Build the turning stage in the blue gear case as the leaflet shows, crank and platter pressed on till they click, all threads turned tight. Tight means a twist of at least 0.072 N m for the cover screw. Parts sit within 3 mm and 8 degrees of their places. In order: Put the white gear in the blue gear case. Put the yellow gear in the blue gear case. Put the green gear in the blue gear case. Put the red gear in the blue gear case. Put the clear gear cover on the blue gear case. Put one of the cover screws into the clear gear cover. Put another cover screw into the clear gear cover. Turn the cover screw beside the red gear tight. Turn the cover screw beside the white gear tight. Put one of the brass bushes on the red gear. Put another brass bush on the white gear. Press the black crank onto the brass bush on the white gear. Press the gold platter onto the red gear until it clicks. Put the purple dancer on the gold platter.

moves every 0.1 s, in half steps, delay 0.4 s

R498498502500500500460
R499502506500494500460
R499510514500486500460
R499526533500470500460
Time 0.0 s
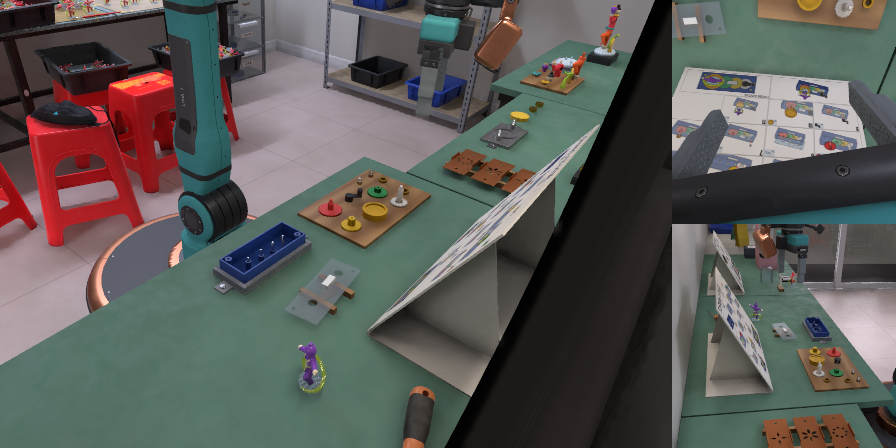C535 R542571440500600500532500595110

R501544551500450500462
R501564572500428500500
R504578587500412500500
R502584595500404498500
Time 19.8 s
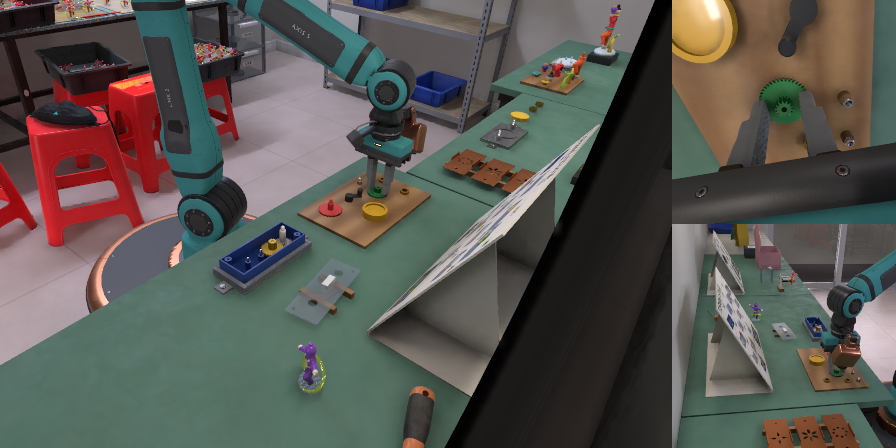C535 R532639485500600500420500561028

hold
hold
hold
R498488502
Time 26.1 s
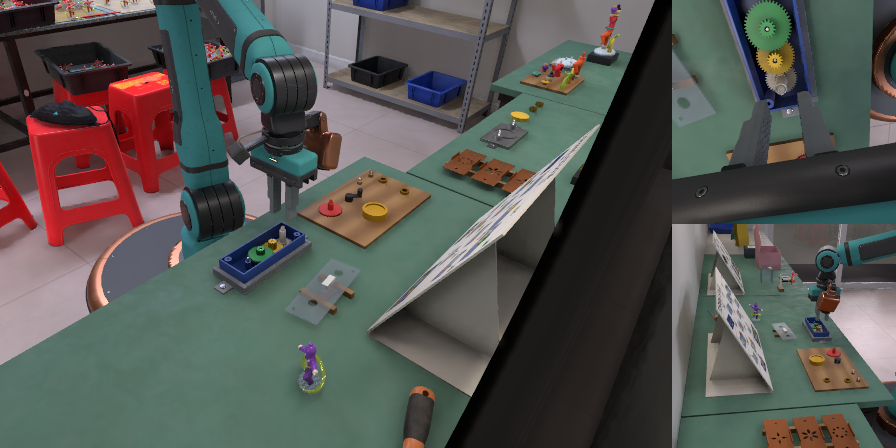C535 R484624433499600500420500561025

R553526579
R534534550
R519532528
R506522511
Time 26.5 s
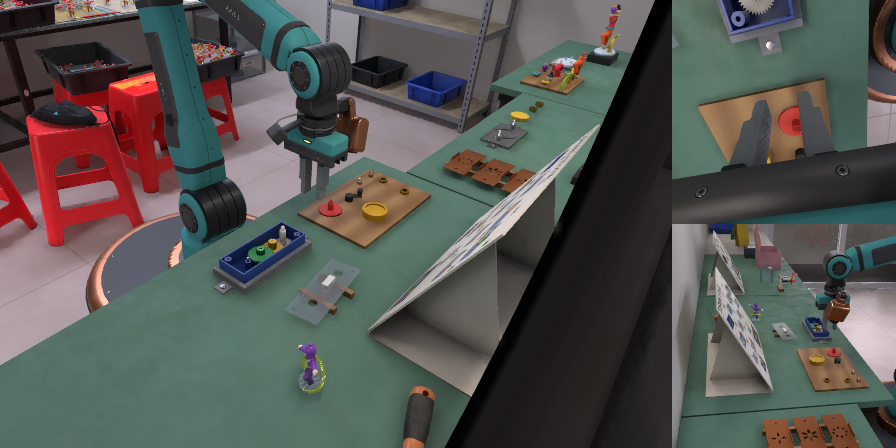C535 R498624454499600499420500561025

hold
hold
R498500500
hold
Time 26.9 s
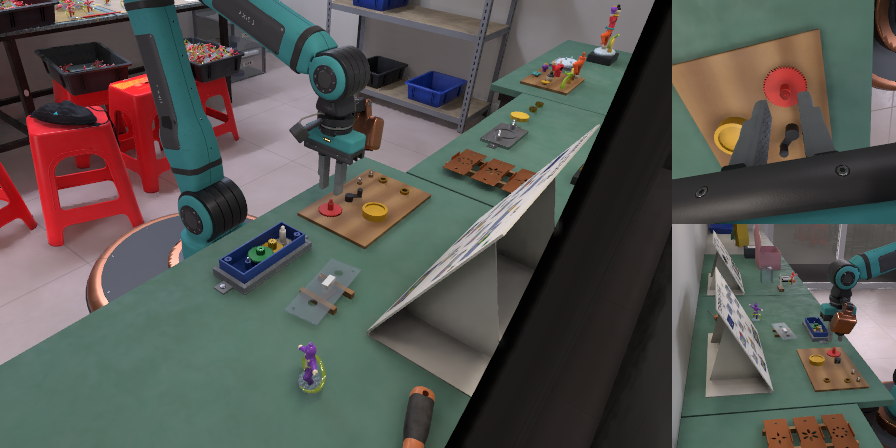C535 R505628464499600499420500561025

hold
R498506502
R498516502
R500530502
R500540502
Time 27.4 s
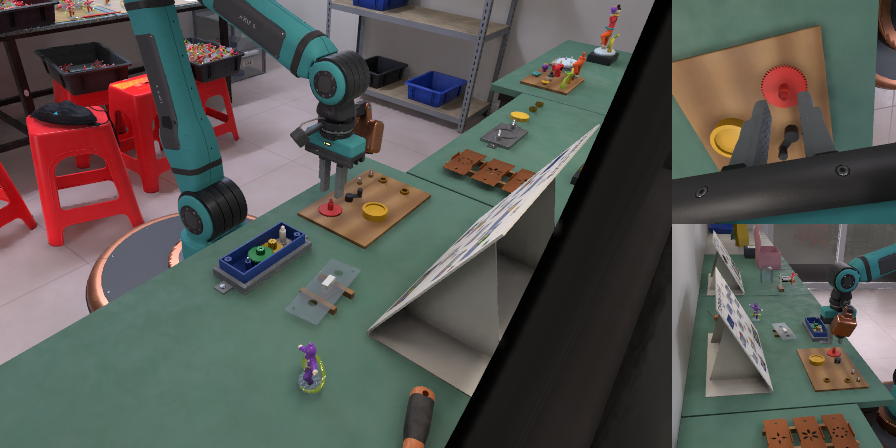C535 R506631464500600500420500561025

R500538502
R498528502
R498514500
hold
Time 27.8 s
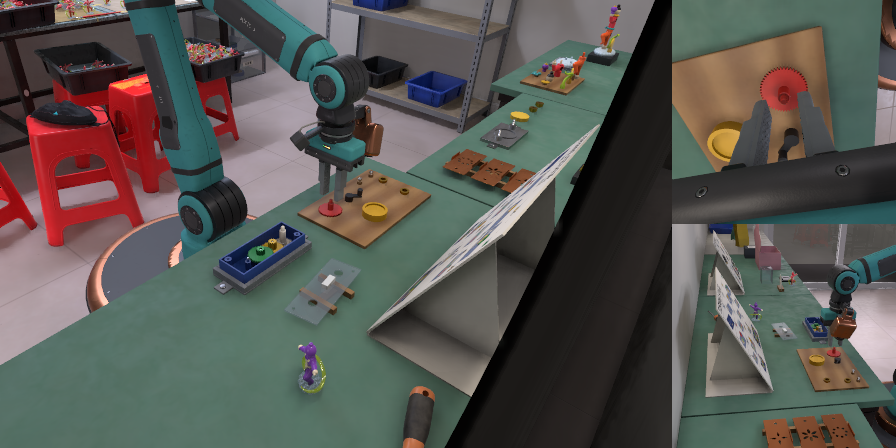C535 R506633464500600500420500561025

hold
R498498502500500500474
hold
hold
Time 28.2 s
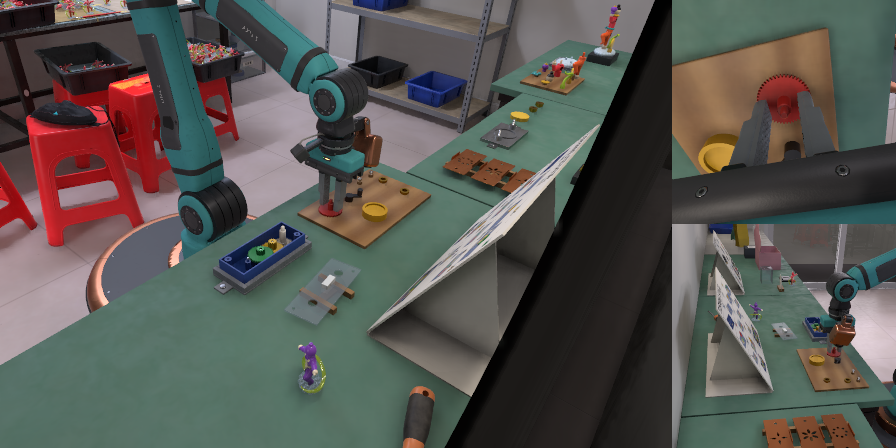C535 R506639465500600500420500560025

hold
hold
hold
R500488500
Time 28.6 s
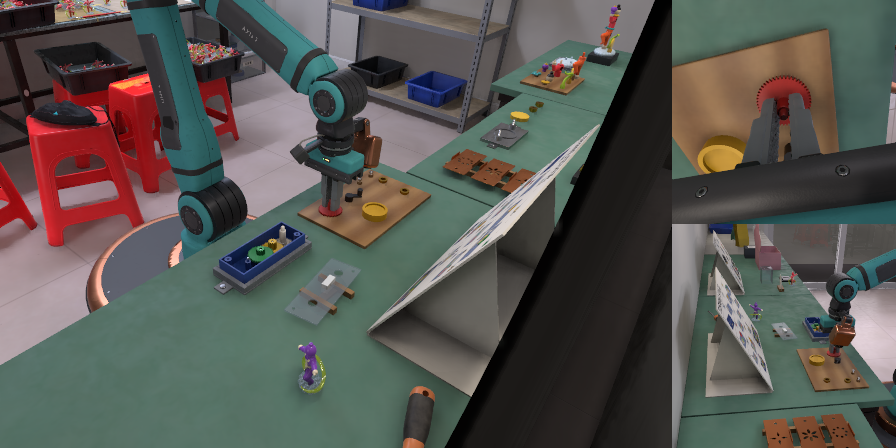C535 R506639465500600500420500561011

R498474500
R497448497
R491428492
R478418469
R459426442
R442450416
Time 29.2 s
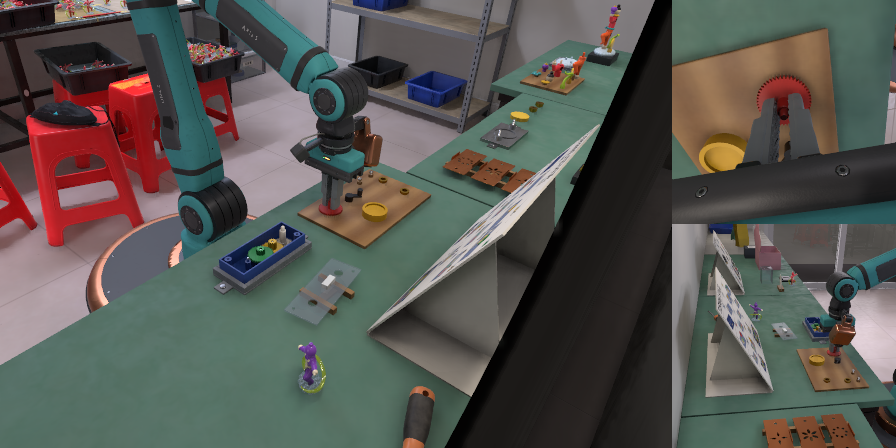C535 R506638464500600500420500560010

R430474403
R424490396
R421498391498500502500
R421500389
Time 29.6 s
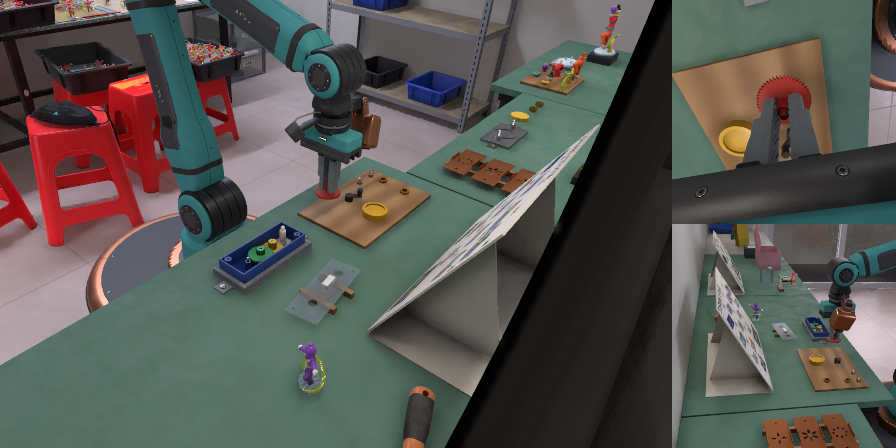C535 R503626460500600500420500560010

R421500389
R421500391
R422502394
R434518408
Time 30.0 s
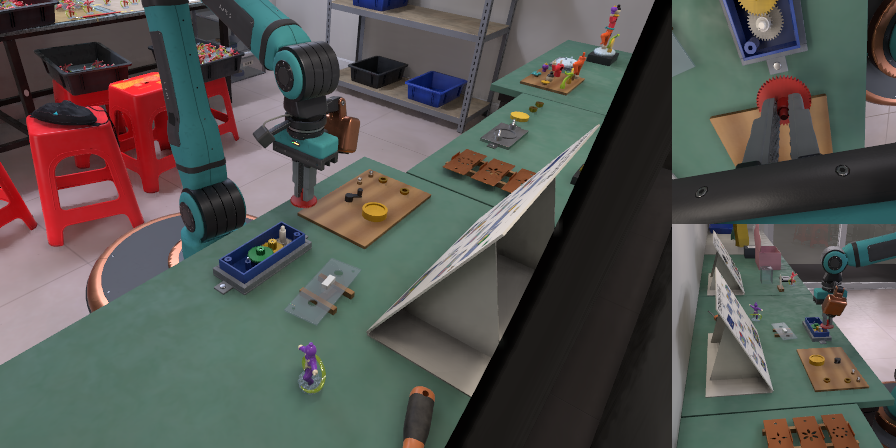C535 R491622444501600501420500560010

R446536427
R465542454
R481538475
hold
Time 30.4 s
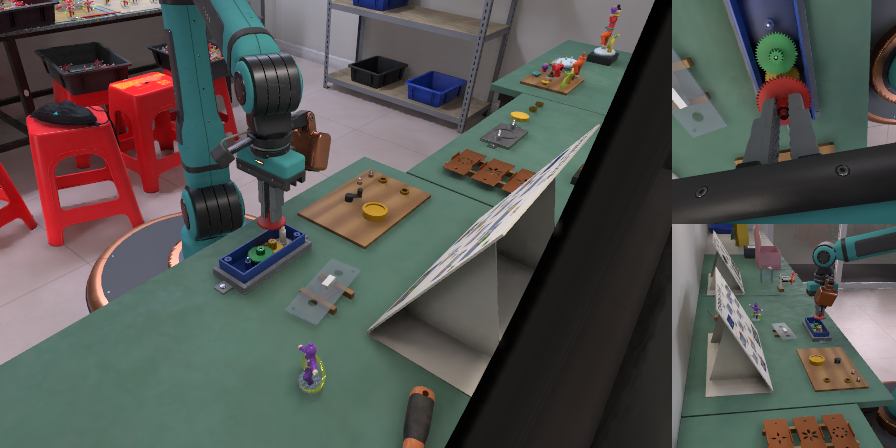C535 R480622428501600501420500560010

R498510500
hold
R500500502
hold
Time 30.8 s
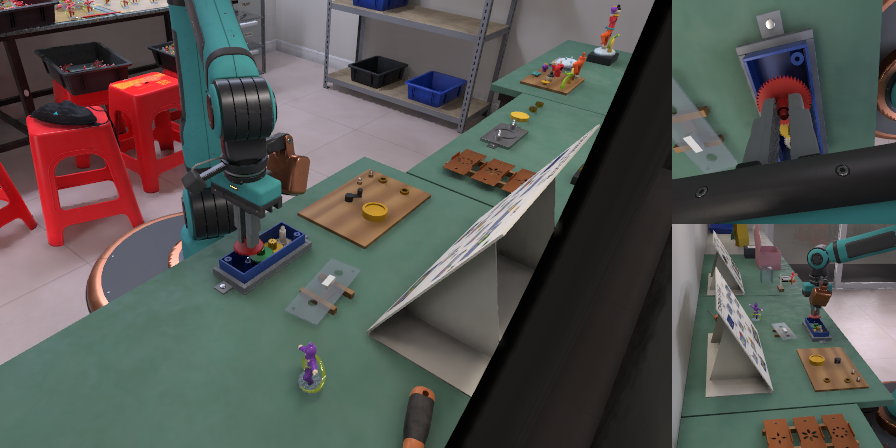C535 R471628416500600500420500560010

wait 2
R498506502
R498512502
R498516502
R498514502
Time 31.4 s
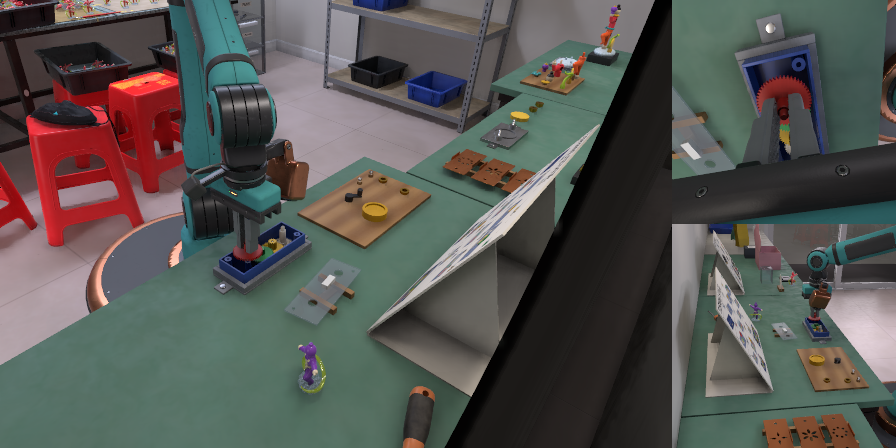C535 R471630415500600500420500560010

R498512502
R498510502
R498510502
R500510502
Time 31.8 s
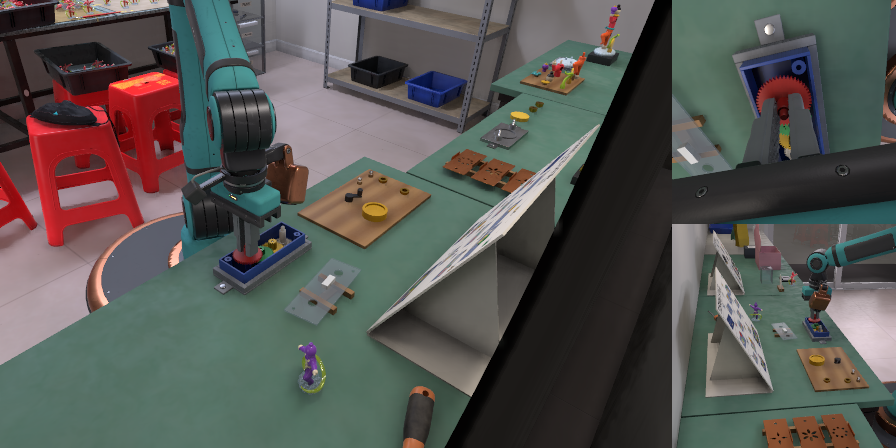C535 R471632415500600500420500560010

hold
hold
hold
hold
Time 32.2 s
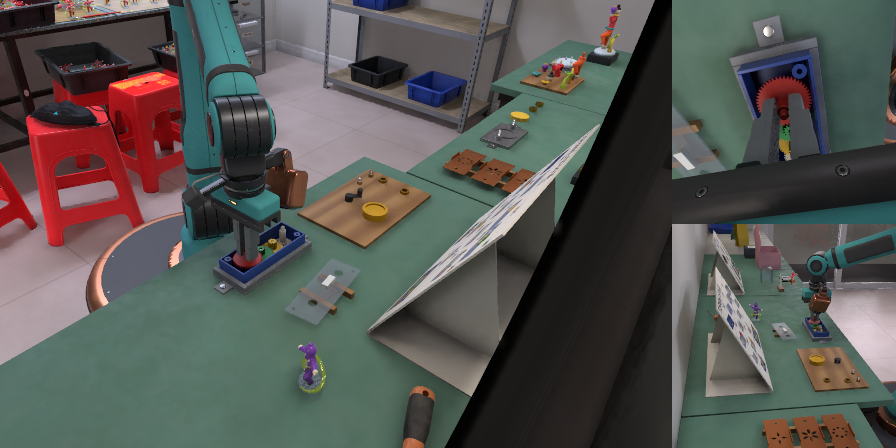C535 R471634415500600500420500560010

hold
R498500502500500500510
hold
R498500502
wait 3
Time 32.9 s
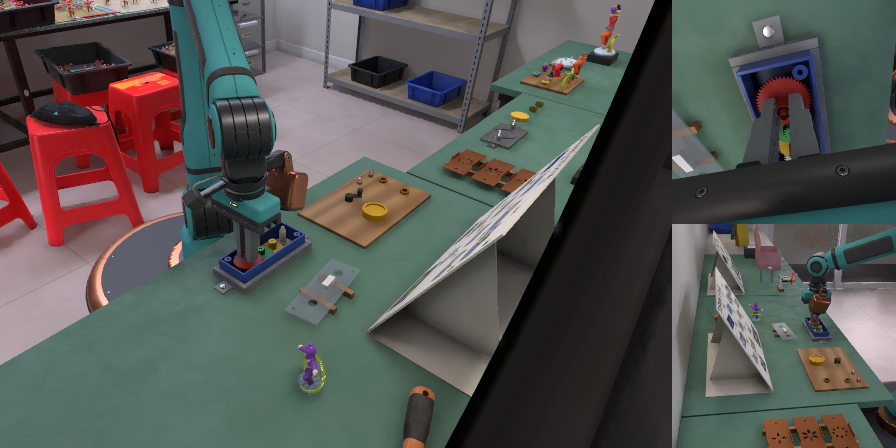C535 R471635415500600500420500560017

R500486502
R502472500500500500506
R515450497500498500500
R537438491500494500500
R572448480500490498500
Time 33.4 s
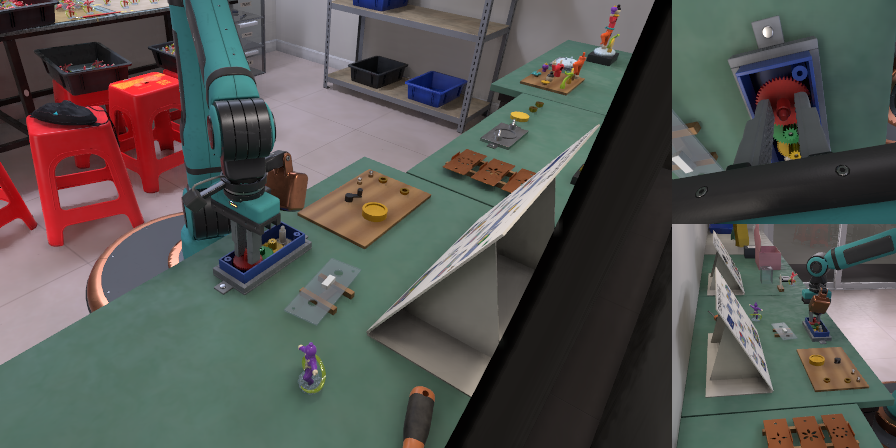C535 R471635415500600500420500560020

R602470473500486498500
R622488465500484500500
R628498464500484500500
R617510468500484500500
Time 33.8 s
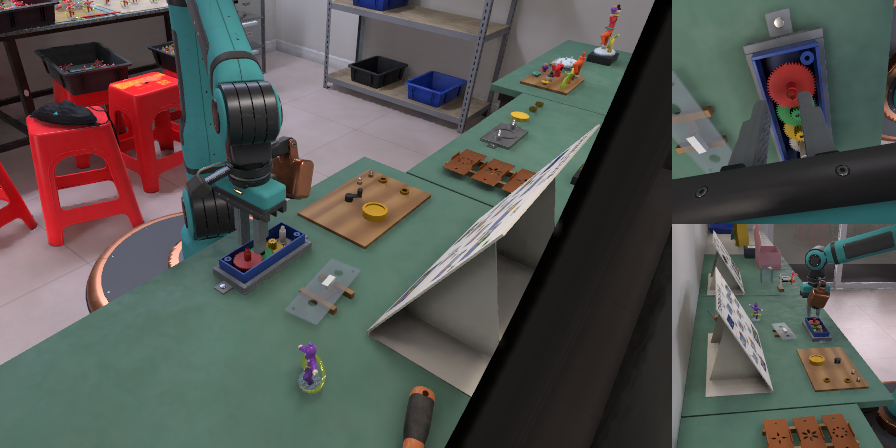C535 R473629415500600500420500560026

R600524474500486498500
R565532483
R535532491498496498500
R513522499
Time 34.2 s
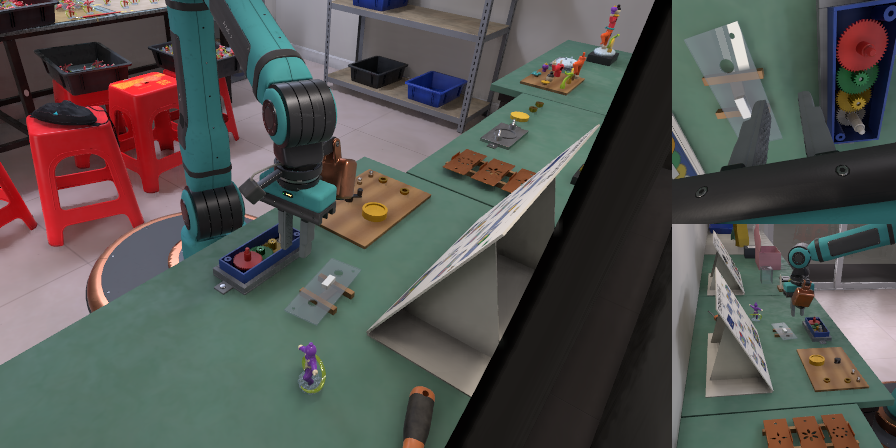C535 R494625408499600500414499552026

hold
hold
hold
R498506502
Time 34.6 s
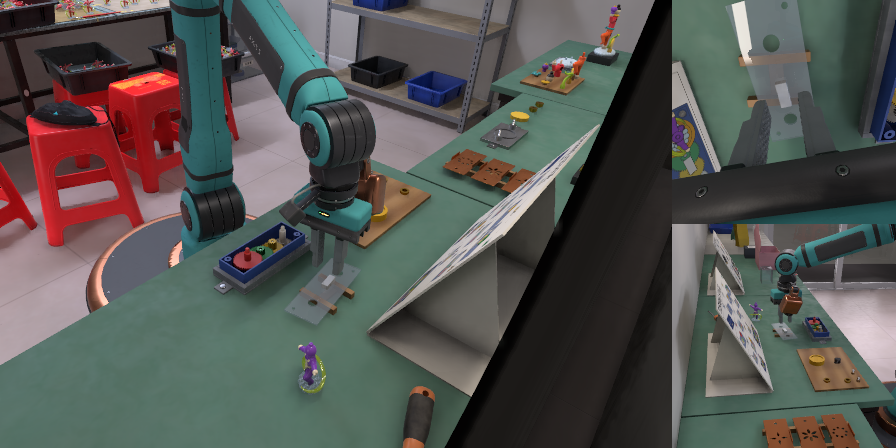C535 R505630405499600500412499547026

R498514502
R498526502
R500534502
R500532502
R500524502
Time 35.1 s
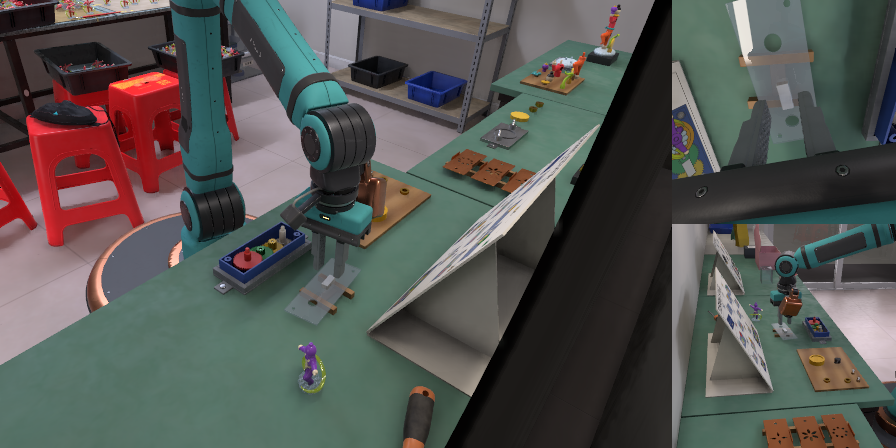C535 R505632405500600500412500547026

R498512502
hold
hold
R500498502500500500474
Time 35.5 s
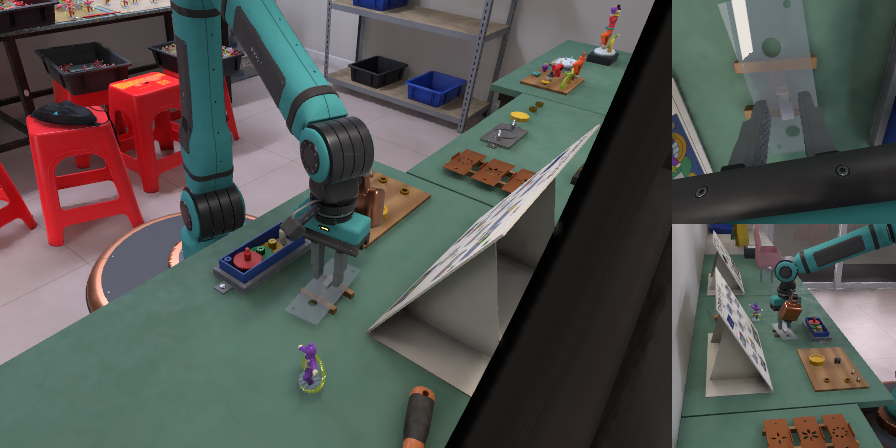C535 R505636405500600500412500547026

hold
hold
hold
hold
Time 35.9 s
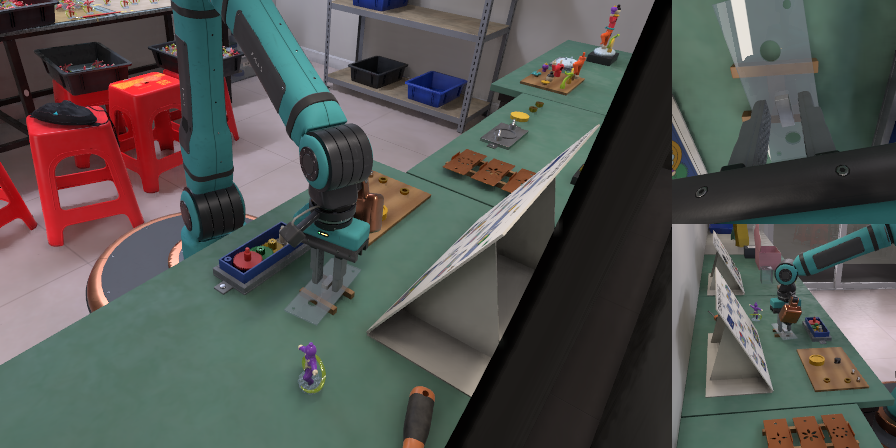C535 R505639405500600500412500547026

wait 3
R499498504
hold
hold
R499486504
R497472503
R492446509
R480428516500502500500
R454424535500508500500
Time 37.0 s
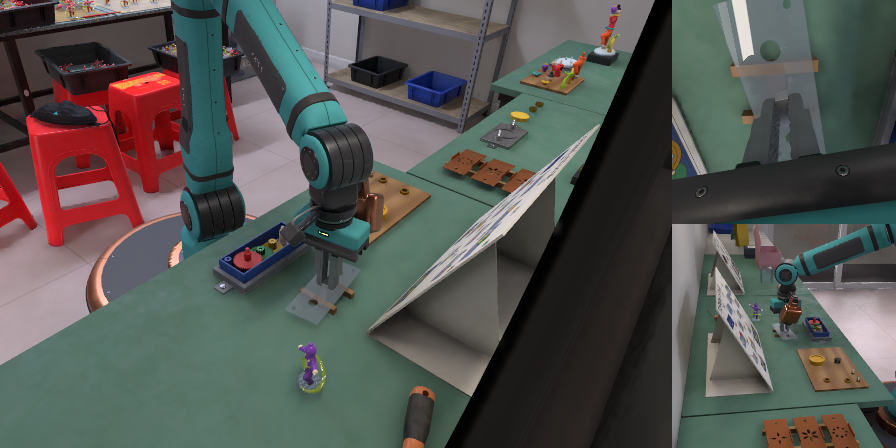C535 R505639405500600500412500547011

R425438554500512500500
R404462568500516500500
R396480574500518500500
R401494571500516500500
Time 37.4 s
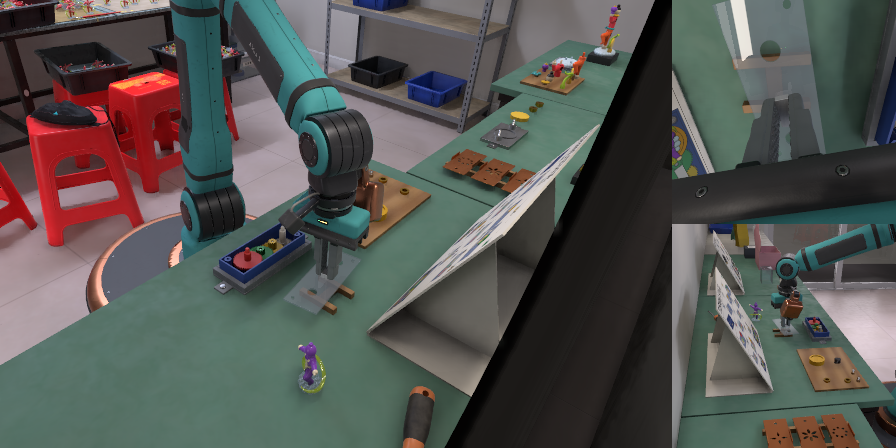C535 R505634406500600500412500547011

R413502563500514502500
R437510546500510502500
R462518527
R483516513
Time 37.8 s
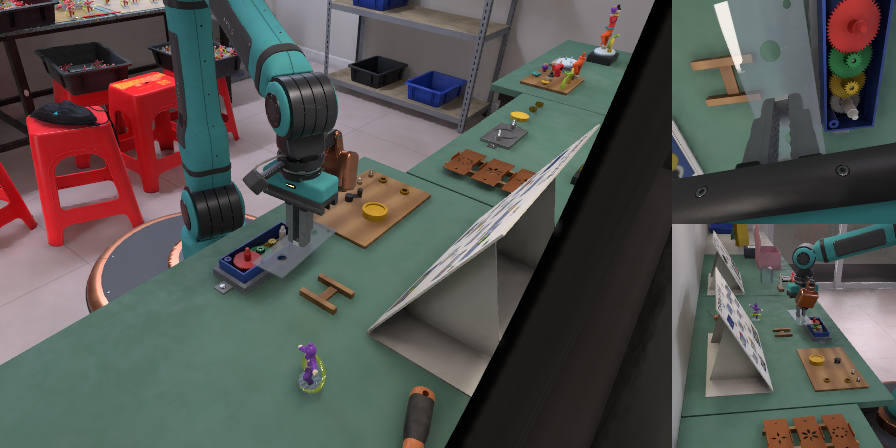C535 R490624416501600500416501554011

hold
hold
hold
hold
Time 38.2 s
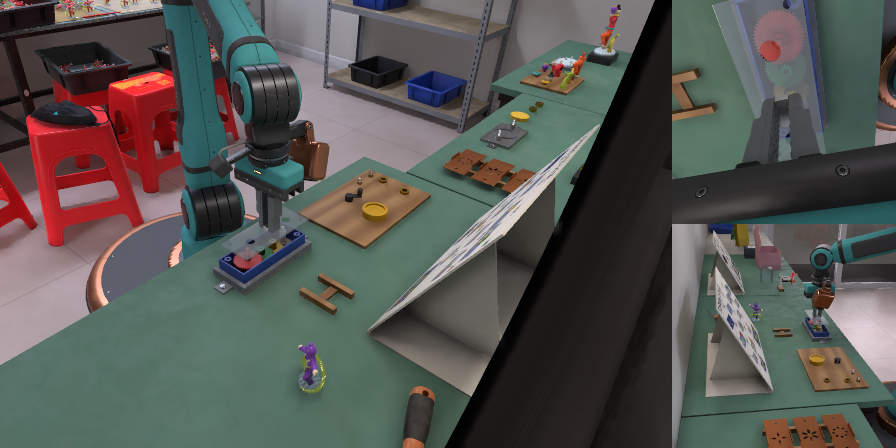C535 R479626424500600499420500560011

R498506500
R498516500
R498526500
R498528502
R498522502
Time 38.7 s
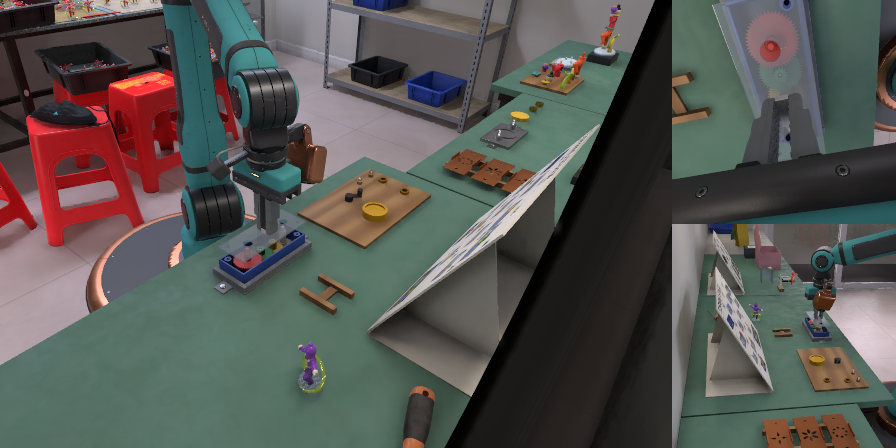C535 R478627425500600500420500560011

R498514502
R498508502
hold
hold
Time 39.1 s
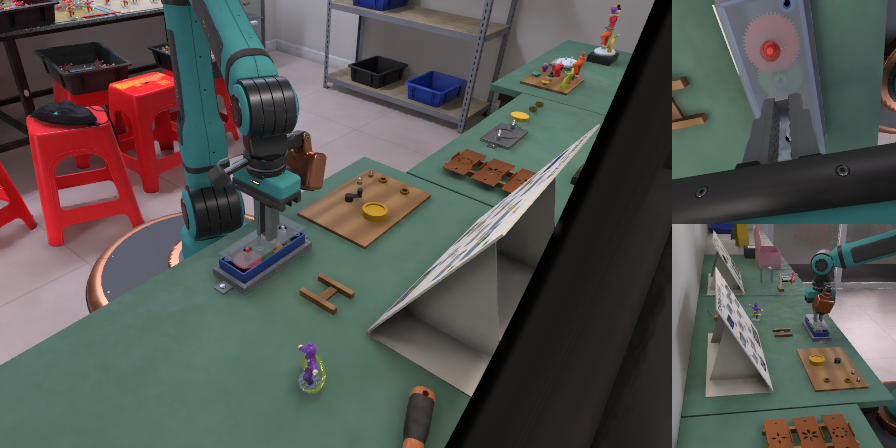C535 R478631425500600500420500560011

R498498500500502500500
hold
hold
R500498502
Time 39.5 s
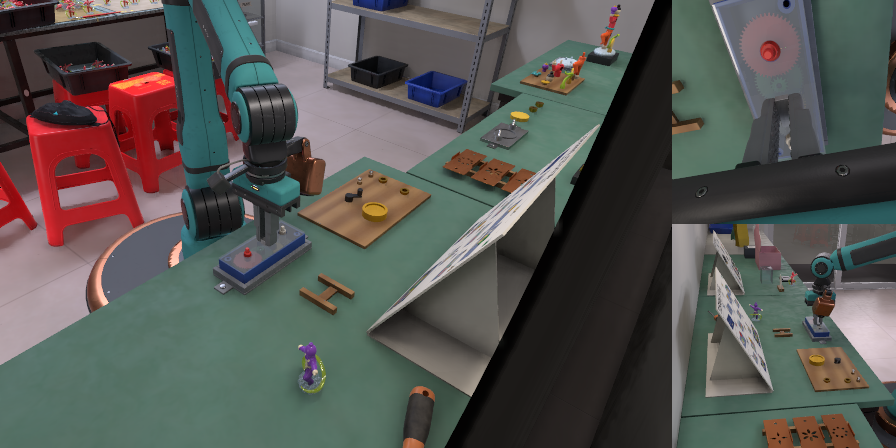C535 R478633425500600500420500560011

R500498502500500500510
R500498502500500500509
hold
hold
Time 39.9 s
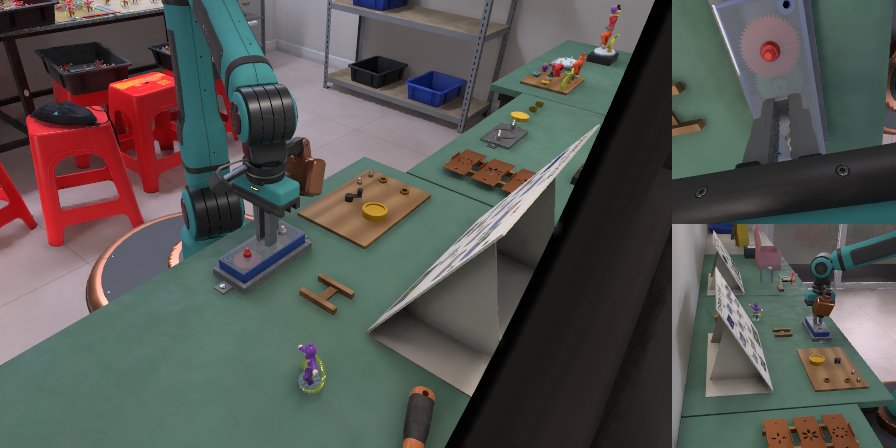C535 R478633425500600500421500561011

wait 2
R498486502
R501472504
R508450518
R522438539
R541448568
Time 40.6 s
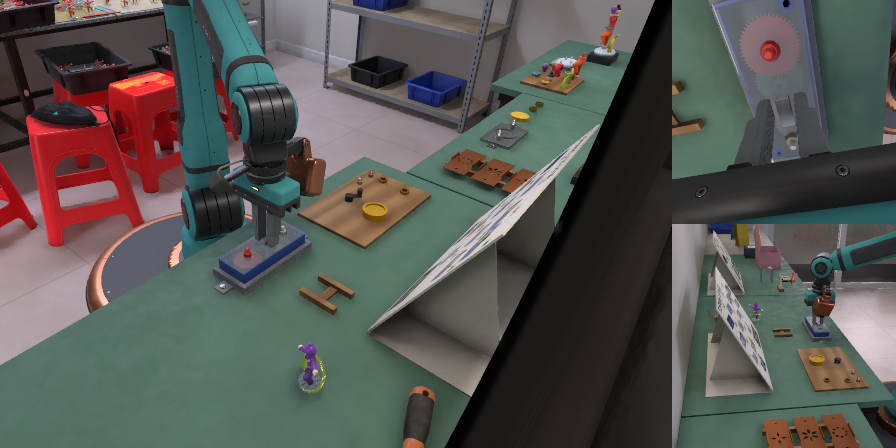C535 R478633425500600500421500561020

R555468596
R566488612
R571496619
R573498620
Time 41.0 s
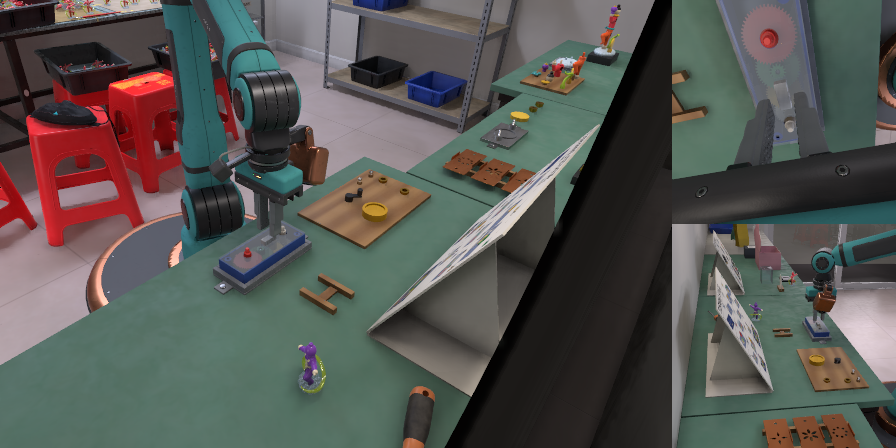C535 R479627427500600500421500561020

R573498620
R571500619
R570500621
R571500619
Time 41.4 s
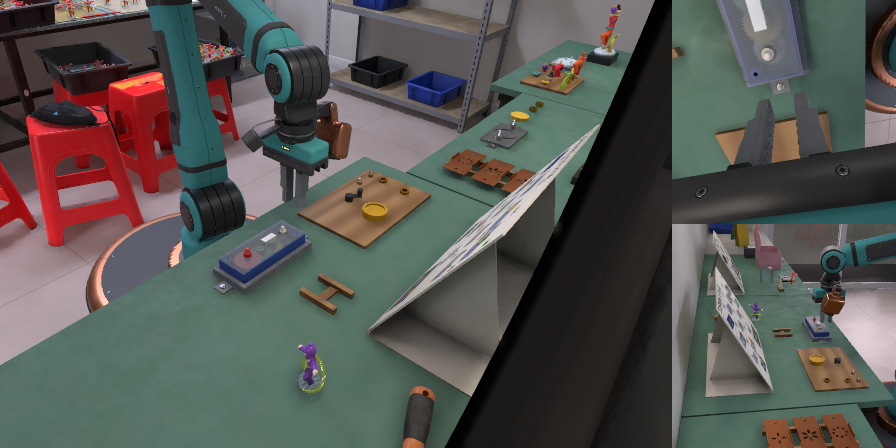C535 R490623444499600499421500561020

R573498620
R573498620
R571504617
R562522603
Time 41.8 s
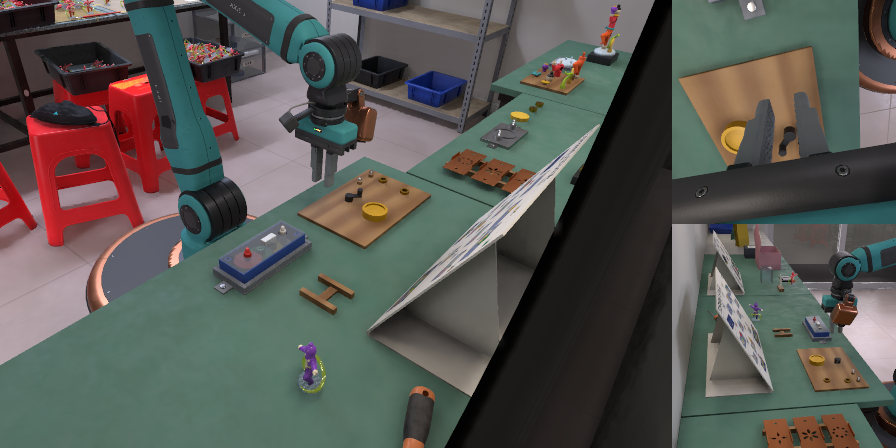C535 R503623463499600499421500561020

R550540584
R532548554
R517542528
R504526511
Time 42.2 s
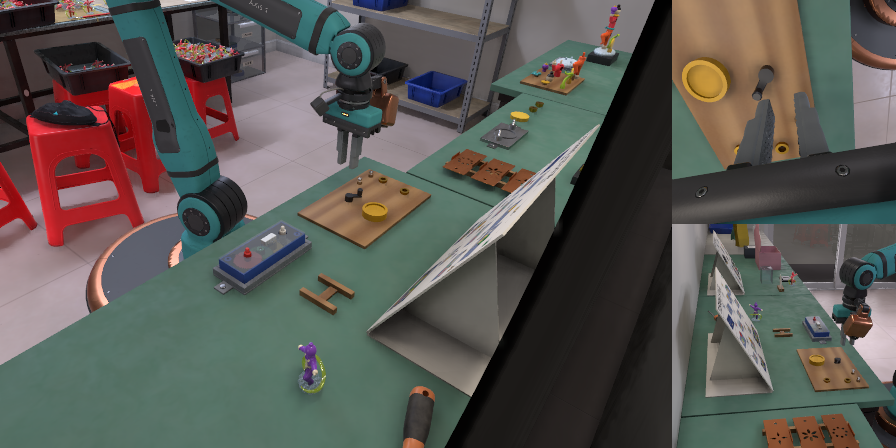C535 R513623481499600499421500561020

R499512504
hold
hold
hold
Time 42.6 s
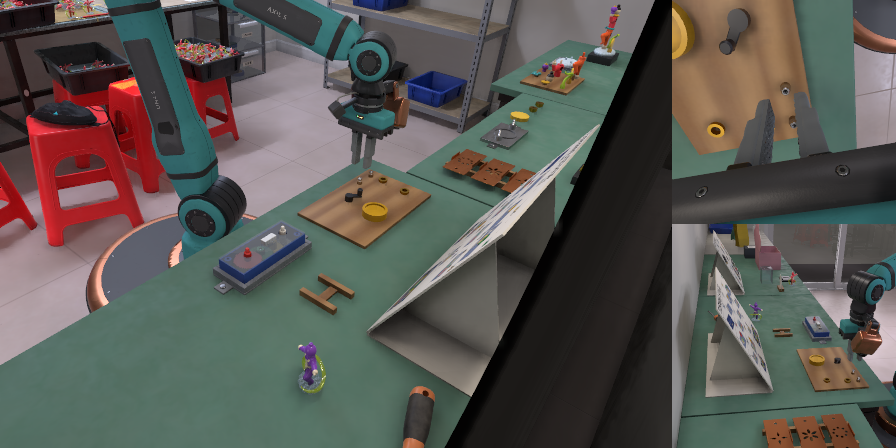C535 R522630494499600499421500561020

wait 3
R498498500
hold
hold
R498506500
R498514500
R498524500
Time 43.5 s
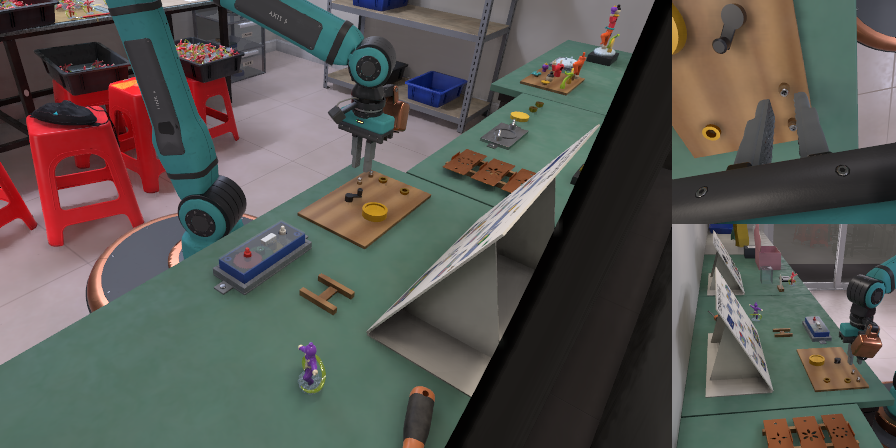C535 R522632494500600500421500561020

R498530502
R498530502
R498524502
hold
R500504500
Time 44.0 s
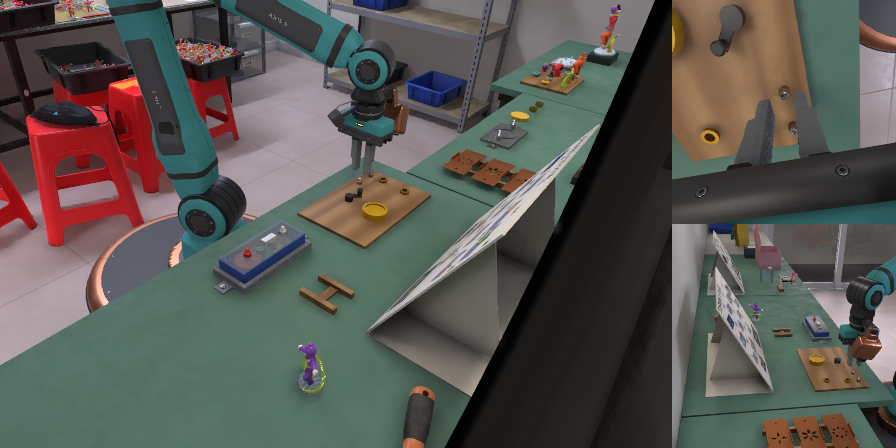C535 R522634494500600500421500561020

hold
R500500500500498500480
hold
R498498502
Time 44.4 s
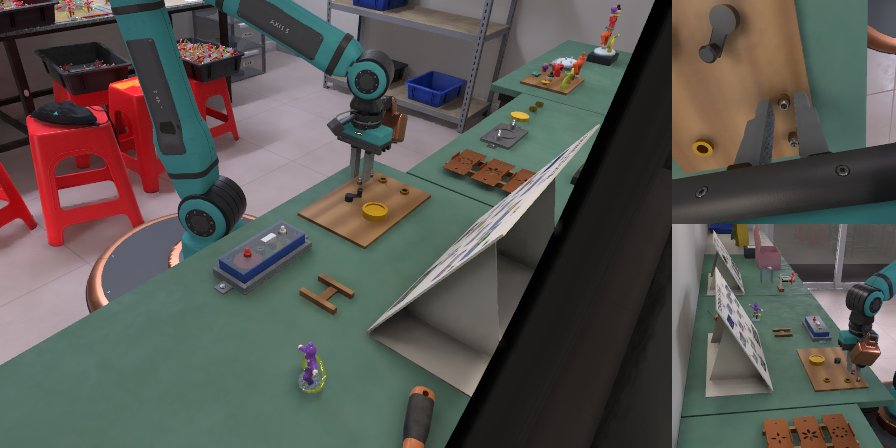C535 R522638494500600500421500561020

hold
hold
hold
R498486500
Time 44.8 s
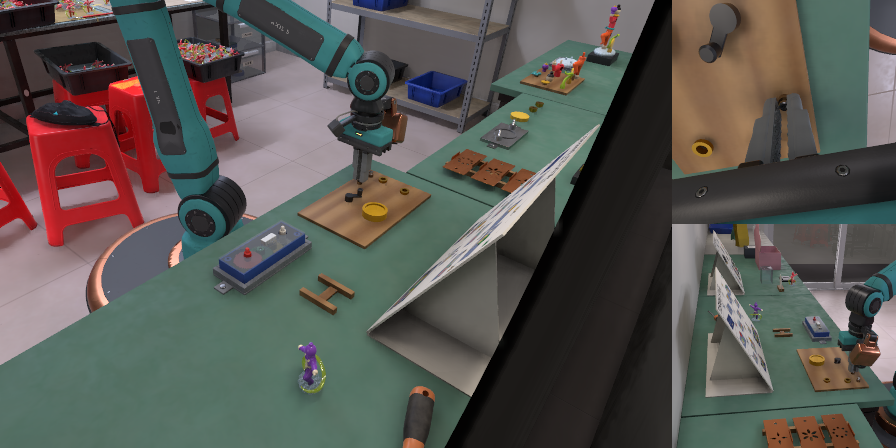C535 R522638494500600500420500560008

R498470500
R495440495
R491418486
R477416456
R461430422
R447458395
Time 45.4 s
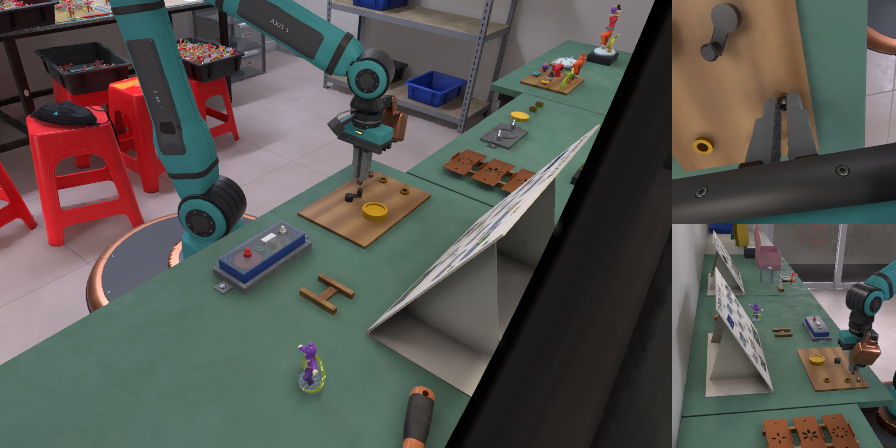C535 R522637494500600500420500560008

R437478380
R432492375
R433498373
R433500371
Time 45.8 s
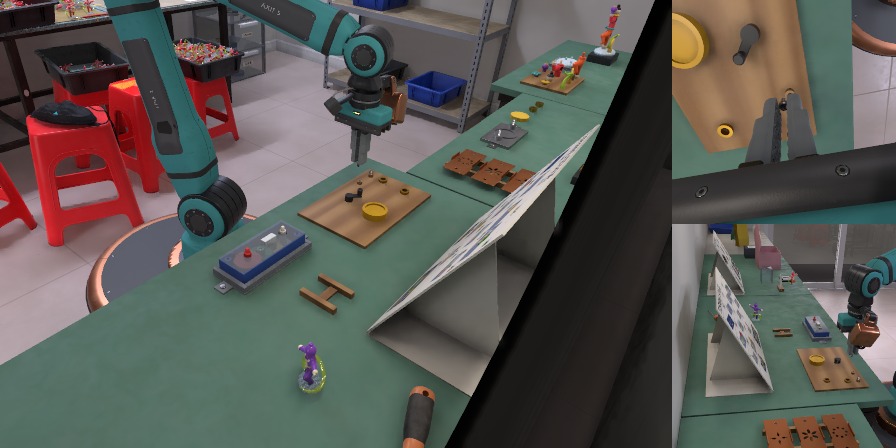C535 R519624488500600500420500560008

R433500371
R433498371
R433502373
R439514385
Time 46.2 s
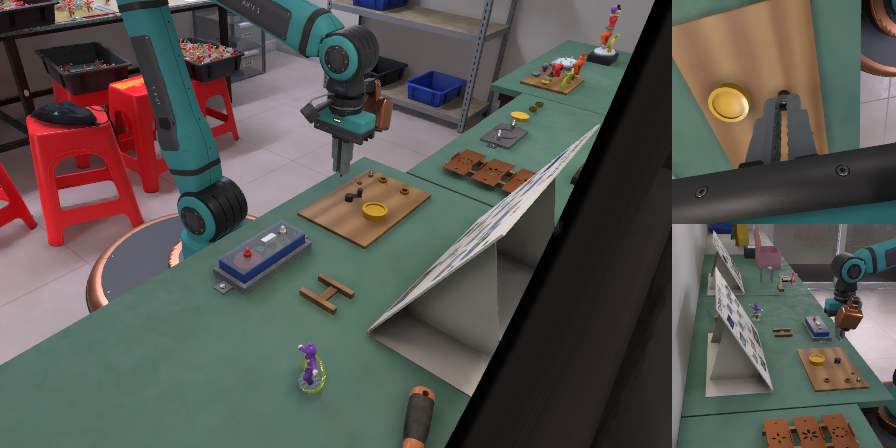C535 R510621471500600501420500560008

R449528403
R465536435
R481536465
R490526488
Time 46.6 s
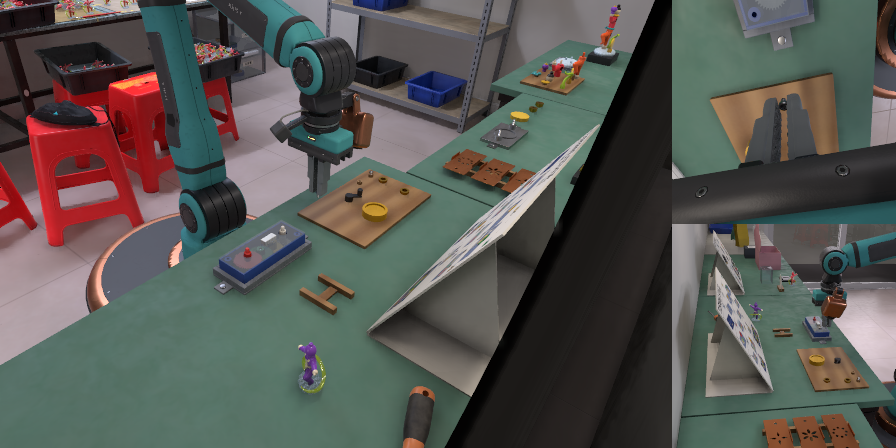C535 R498621447501600501420500560008

R497514497
hold
hold
hold
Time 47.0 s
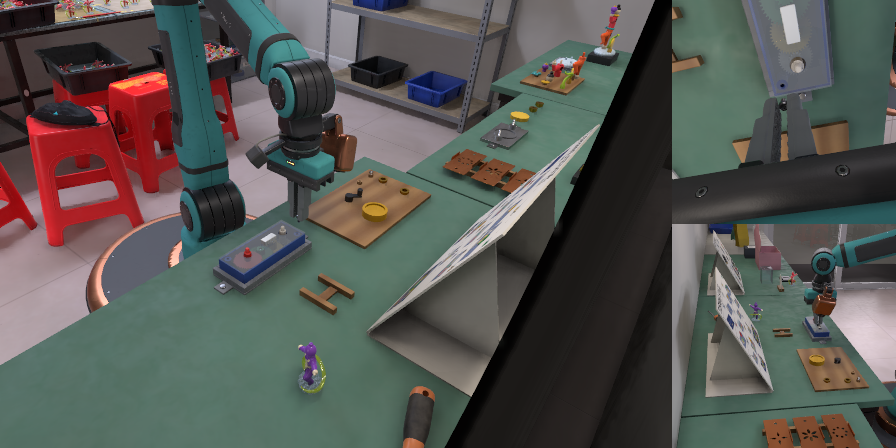C535 R491626434500600500420500560008

R498506500
R498512500
R498516500
R498512500
R498510502
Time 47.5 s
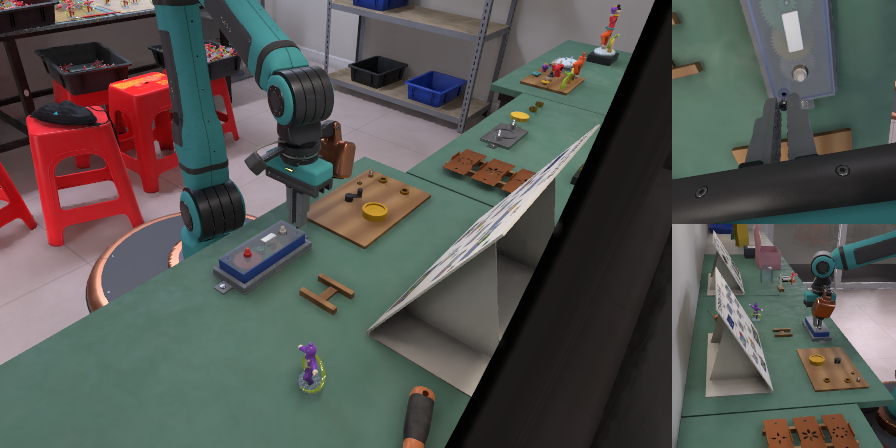C535 R491628433500600500420500560008

R500508502
R500506502
R500506502
hold
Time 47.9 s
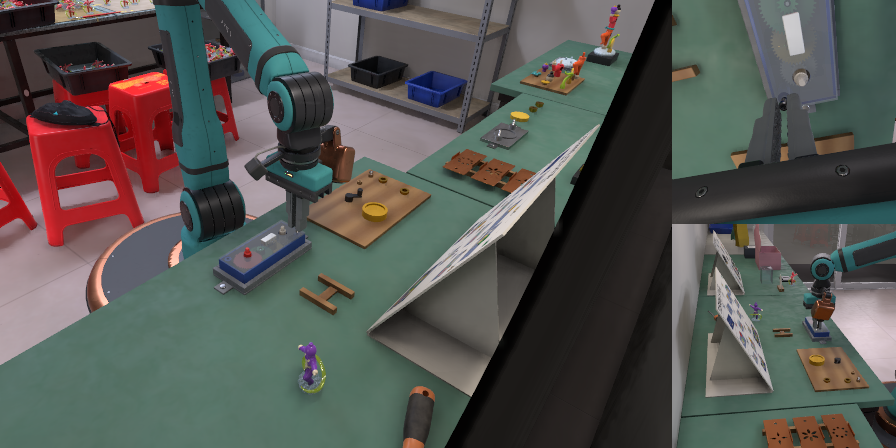C535 R491631433500600500420500560008

hold
hold
R498500502500546498500
R498500502500592498500
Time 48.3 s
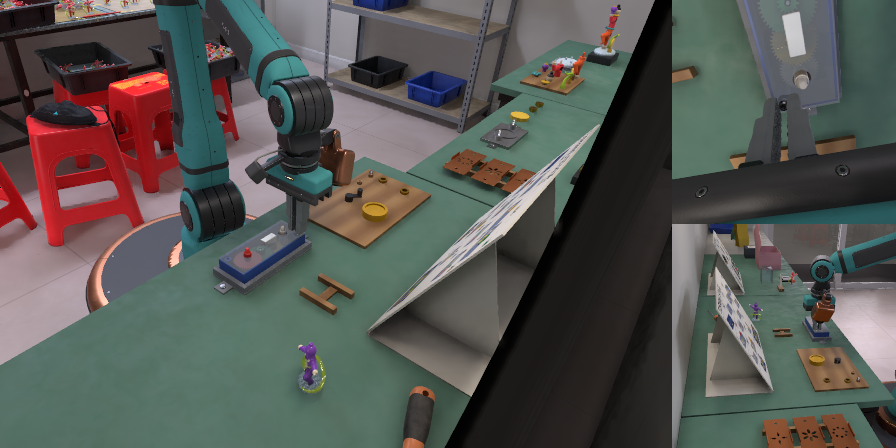C535 R491632433500600500420500560008

R498500502500628498500
R498500502500638500500
R498500502500642500500
R498500502500642500500
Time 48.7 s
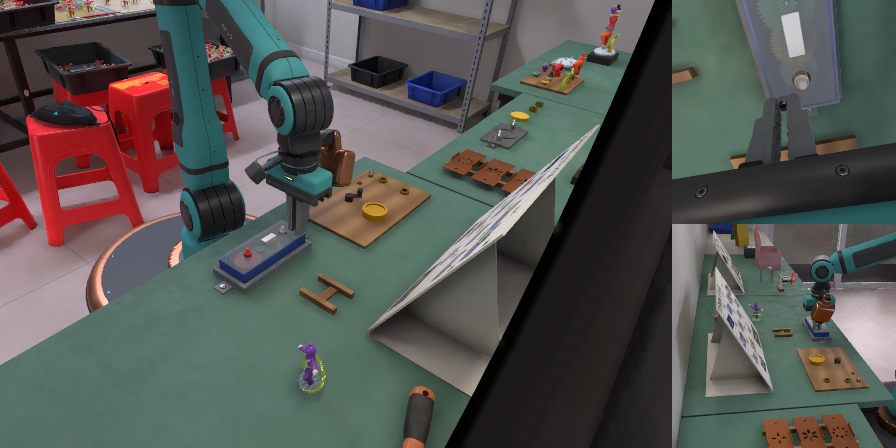C535 R491632433500600500421500561008

R498500502498642500500
R498500502500632500500
R498500502500594500500
R498500502500550500500
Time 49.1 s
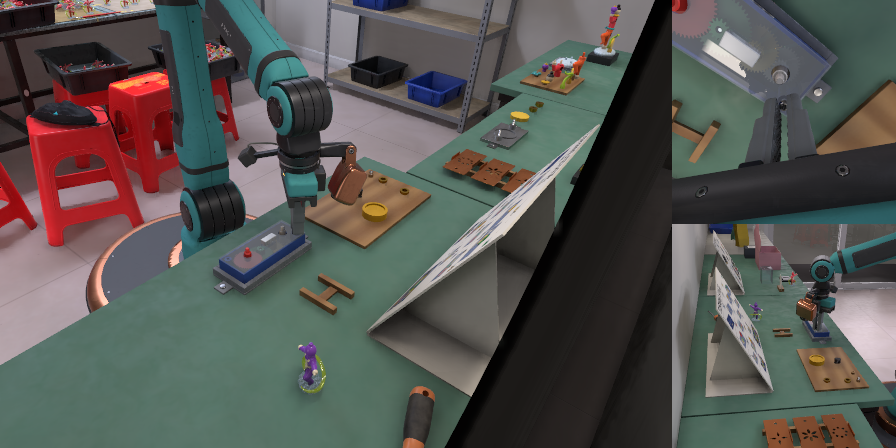C535 R491632433500600500479500598008

hold
hold
hold
R498500502500500500500
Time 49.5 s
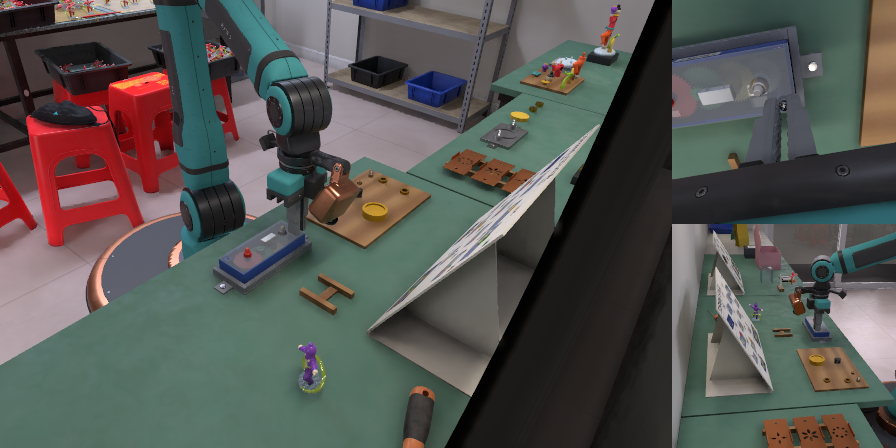C535 R491632433500600500556500583008

hold
R498500502500500500510
R498500502500500500505
hold
R500498500
hold
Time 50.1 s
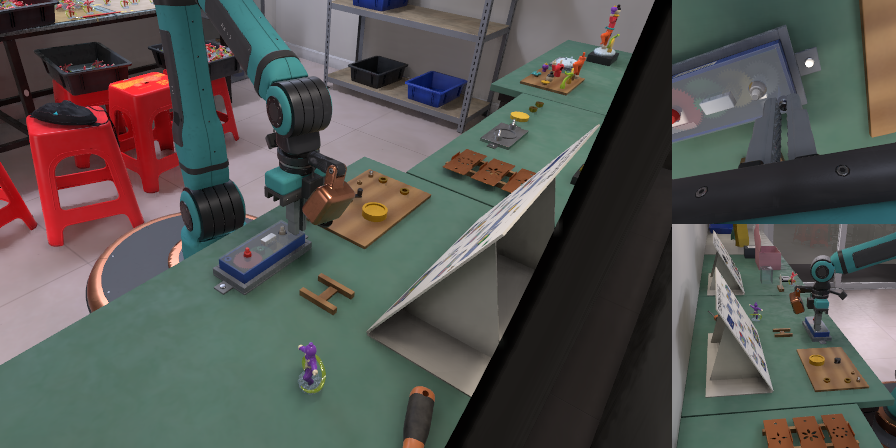C535 R491632433500600500567500574008

hold
hold
R500486502
R501474504500496500506
